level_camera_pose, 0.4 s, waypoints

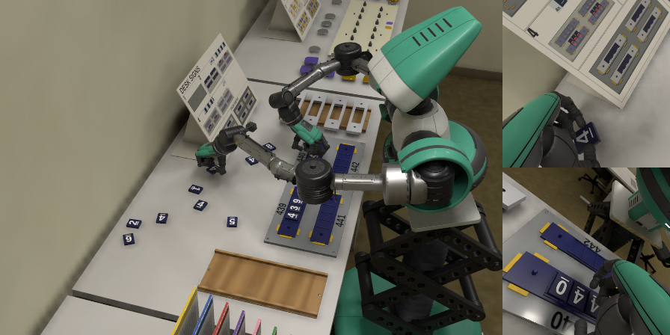R 194 1208 1616, -2 100 1, 93 2 -36, 30, tips 16 16 107, 16 78 107, 6 44 74, -10 41 65, -22 40 58. L -120 1217 1540, -1 100 -1, 72 0 -69, 14, tips 17 -25 107, 17 -66 108, 6 -44 68, -10 -40 60, -21 -40 54. Base. Camera 2023, 0 62 79, 100 0 0
R549802654498600501593502464030t500500500i500500500m500500500r500500500l500500500 L470804635499600499572500431014t500500500i500500500m500500500r500500500l500500500 B500500500

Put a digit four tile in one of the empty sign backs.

R524800643499600502570502428030t500499500 L489800617500600503550503414000t500493497i501509496m500500496r500499497l500499498
